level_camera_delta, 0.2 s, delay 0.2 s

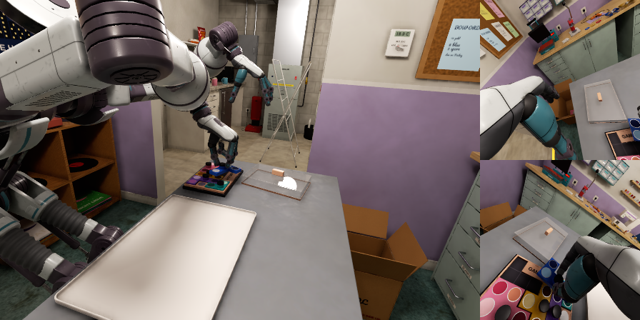R -41 325 805, 0 100 0, 94 0 -34, 9, tips 21 36 153, 24 75 155, 9 56 79. L 47 129 990, 0 100 0, -100 0 5, 119, tips 22 14 152, 30 -130 154, 6 -130 154. Camera 412, 2 36 93, 100 -6 0

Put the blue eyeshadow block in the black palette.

R505504570502467500491t500508498i501492498m500500500 L500500500500500500500
